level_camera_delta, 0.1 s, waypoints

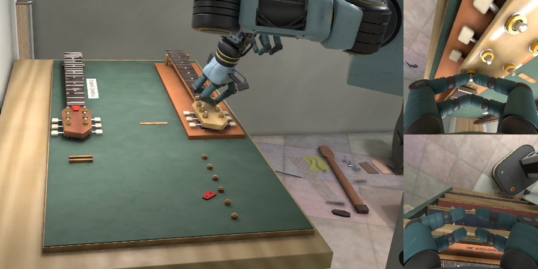R 222 472 1716, 0 100 0, 36 0 -93, 13, tips 19 -15 109, 19 15 109, -19 14 109, -19 -14 109. L 53 516 1406, -25 93 28, -74 1 -68, 4, tips 19 10 109, 19 -10 109, -19 -5 106, -19 5 106. Base. Camera 574, 3 40 92, 100 -7 0

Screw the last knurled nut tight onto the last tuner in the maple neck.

R500500500501500500501t500500500i500500500m500500500r500500500 L514500506500570500496t500485487i500522479m500516484r500484483 B500500500
